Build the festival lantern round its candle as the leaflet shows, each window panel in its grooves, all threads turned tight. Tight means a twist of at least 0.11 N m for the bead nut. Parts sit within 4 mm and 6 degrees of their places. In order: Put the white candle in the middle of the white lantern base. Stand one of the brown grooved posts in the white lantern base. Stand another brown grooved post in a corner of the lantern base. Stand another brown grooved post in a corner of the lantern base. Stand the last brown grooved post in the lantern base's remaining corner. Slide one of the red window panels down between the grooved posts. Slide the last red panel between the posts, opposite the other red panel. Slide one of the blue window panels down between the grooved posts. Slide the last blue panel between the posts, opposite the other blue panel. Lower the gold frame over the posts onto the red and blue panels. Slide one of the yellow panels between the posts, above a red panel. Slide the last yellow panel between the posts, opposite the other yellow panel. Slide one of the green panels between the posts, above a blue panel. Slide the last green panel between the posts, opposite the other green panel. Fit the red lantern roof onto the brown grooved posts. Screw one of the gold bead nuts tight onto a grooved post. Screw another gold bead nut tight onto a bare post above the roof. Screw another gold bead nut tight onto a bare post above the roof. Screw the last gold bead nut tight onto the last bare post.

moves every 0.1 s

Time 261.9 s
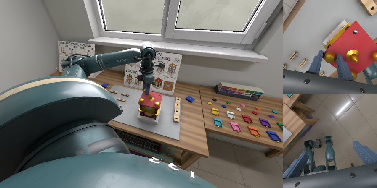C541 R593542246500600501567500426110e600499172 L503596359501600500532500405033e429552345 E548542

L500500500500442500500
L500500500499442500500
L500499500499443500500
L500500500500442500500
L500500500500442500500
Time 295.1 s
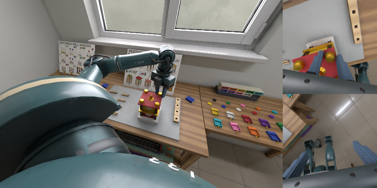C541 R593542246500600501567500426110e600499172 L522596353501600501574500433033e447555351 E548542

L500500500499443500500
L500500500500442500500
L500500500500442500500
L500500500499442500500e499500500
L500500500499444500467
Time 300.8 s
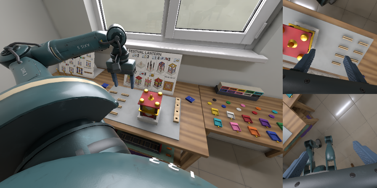C541 R593542246500600501567500426110e600499172 L476577348501600501402501521070e404537327 E548542

hold
hold
hold
hold
hold
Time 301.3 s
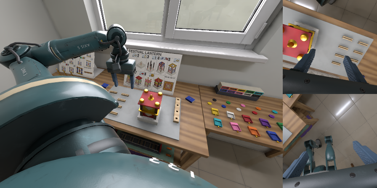C541 R593542246500600501567500426110e600499172 L476577348501600501402501521070e404537327 E548542

hold
hold
hold
hold
hold
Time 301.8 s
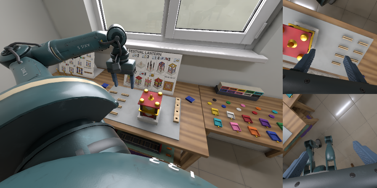C541 R593542246500600501567500426110e600499172 L476577348501600501402501521070e404537327 E548542

done
